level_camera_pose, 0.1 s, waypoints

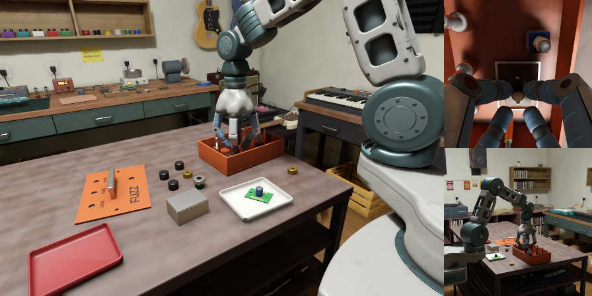R 33 283 670, 0 100 0, -18 0 -98, 26, tips 0 -22 157, 22 0 157, 0 22 157, -22 0 157. Base. Camera 1222, -1 41 91, 100 3 0
R508571418500600500482500402026t500500500i500500500m500500500r500500500 B500500500

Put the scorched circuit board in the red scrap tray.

R508574418500600500482500402026m500501500
